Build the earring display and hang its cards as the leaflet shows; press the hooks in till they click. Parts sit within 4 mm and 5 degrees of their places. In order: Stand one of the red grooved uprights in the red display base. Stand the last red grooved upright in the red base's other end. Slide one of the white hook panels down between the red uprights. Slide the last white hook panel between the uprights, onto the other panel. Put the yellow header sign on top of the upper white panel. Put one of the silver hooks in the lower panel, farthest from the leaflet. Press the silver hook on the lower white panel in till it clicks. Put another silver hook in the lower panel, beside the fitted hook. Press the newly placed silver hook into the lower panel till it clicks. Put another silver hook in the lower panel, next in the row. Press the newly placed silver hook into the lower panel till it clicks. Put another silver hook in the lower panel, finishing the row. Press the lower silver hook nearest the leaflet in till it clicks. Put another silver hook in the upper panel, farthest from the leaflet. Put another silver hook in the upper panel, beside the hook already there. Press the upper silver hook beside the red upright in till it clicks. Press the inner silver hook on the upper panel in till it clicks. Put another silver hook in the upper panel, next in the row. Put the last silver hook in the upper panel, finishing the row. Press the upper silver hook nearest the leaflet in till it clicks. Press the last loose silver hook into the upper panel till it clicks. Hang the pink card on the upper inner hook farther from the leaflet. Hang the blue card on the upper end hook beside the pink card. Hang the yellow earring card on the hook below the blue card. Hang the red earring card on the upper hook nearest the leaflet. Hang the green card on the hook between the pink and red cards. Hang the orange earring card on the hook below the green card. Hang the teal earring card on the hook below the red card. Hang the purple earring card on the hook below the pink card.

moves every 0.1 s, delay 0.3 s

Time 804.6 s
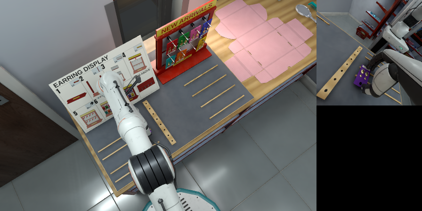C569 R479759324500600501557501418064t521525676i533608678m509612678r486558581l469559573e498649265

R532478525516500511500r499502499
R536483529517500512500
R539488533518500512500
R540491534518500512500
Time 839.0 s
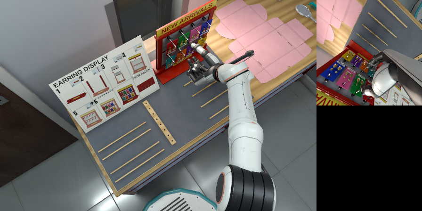C569 R537712393445518581511598486070t521521676i533612678m509612678r486557593l470556584e544625251

hold
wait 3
R498499500
R497499503
R496499505
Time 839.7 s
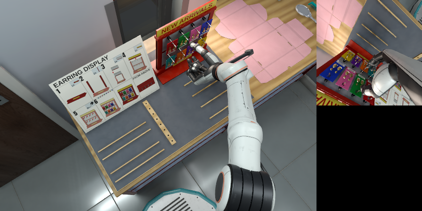C569 R537712393444518581511598485070t521521676i533612678m509612678r486557593l470556584e545625251

R496499506
R496498505
R497498503501500500500
R497498502
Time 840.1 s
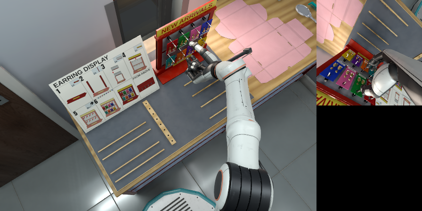C569 R536712396444518581511598485070t521521676i533612678m509612678r486557593l470556584e544627253

R498498502
R498498502
R497498502
R497498502
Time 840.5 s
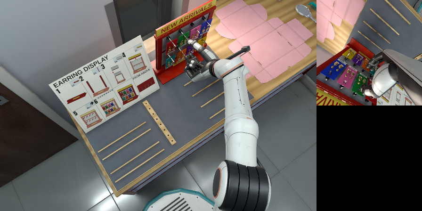C569 R535712398444518581511598486070t521521676i533612678m509612678r486557593l470556584e544628254

R498498501
R498498501
R498498501
hold
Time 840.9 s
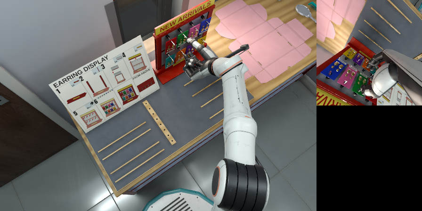C569 R534712399444518581511598486070t522521676i533612678m509612678r486557593l470556584e544628255

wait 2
Rt500499501
R499499499
hold
R500499498
R500499497t500499500
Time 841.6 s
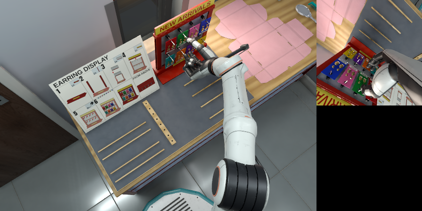C569 R534712399444517581511599486069t521521677i533612678m509612678r486557593l470556584e544628255

R500499497
R501499497
R501499497
R501499497
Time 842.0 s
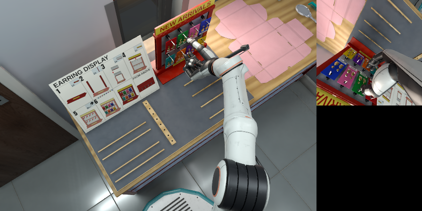C569 R534712399444517581511598486070t521521677i533612678m509612678r486557593l470556584e544628254

R501499497
R501499497
R501499497
R501499497t500500499
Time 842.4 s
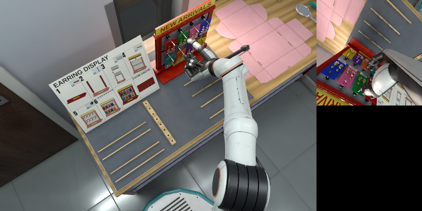C569 R534712398444518581511598486070t521521677i533612678m509612678r486557593l470556584e544628254

R501499497
hold
R501499497
R501499497
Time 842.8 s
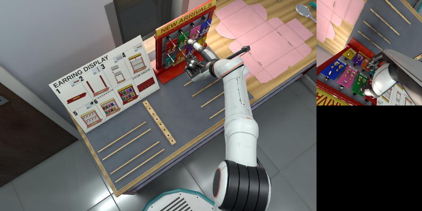C569 R535712397444518581511598486070t521521677i533612678m509612678r486557593l470556584e544627254

R501499497
R502499496
R503499493
R504499488
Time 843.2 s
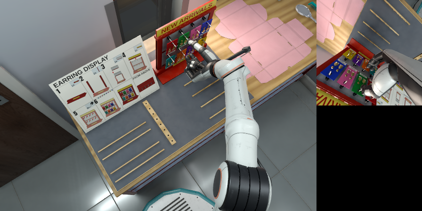C569 R535712397444518581511598486070t521521676i533612678m509612678r486557593l470556584e544627253

R504498482501500501500
R497496474503500502500
R487496467504500503500
R475494463505500504500
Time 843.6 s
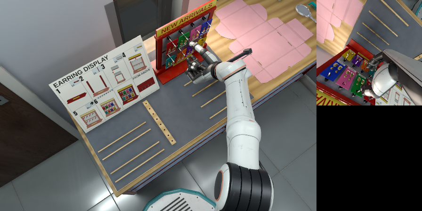C569 R537712393444517581511598486070t521521676i533612678m509612678r486557593l470556584e545624250

R466493463506500504500
R467493467506500504500
R473495473505499503500
R484497480503499502500
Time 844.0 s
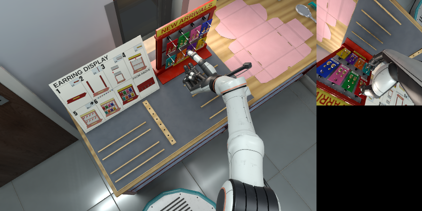C569 R530710379444509582506600493070t521521676i533612678m509612678r486557593l470556584e541616238

R492498487502499502500
R497498493
R500499497
hold
